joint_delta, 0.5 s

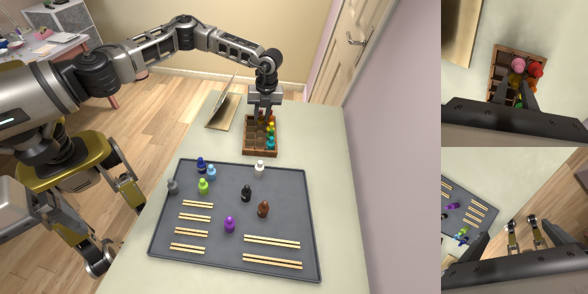R joints 115 11 -90 86 114 -96 76, 403 16 267, 0 0 -100, 0 -100 0, 110. L joints 78 104 -88 83 -86 82 115, 257 637 70, 0 0 -100, 70 72 0, 26. Torso joints 375. Base. Camera 623 184 560, -54 38 -75, 62 79 -4

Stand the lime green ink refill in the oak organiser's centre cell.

L506508549524492554468500 B500500500
